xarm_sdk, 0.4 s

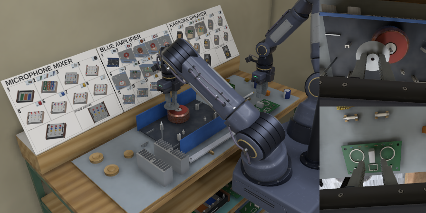R 367 -291 937, 0 0 -100, -1 -100 0, 31. L 576 75 967, -1 0 -100, -2 -100 0, 23. Base. Camera -377 949 1730, 65 -55 -51, -67 -74 -6
right.set_servo_cartesian([366.9, -290.8, 937.1, 180.0, -0.1, -0.4])
right.set_gripper_position(237)
left.set_servo_cartesian([576.1, 74.9, 967.5, -179.9, 0.3, -1.3])
left.set_gripper_position(178)
base.move(0.0, 0.0, 0.0)

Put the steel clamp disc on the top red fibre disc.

right.set_servo_cartesian([366.9, -291.1, 936.9, 180.0, -0.1, -0.4])
left.set_servo_cartesian([579.8, 31.5, 957.9, -180.1, 0.2, -1.3])
left.set_gripper_position(0)
base.move(0.2, -0.1, 0.0)
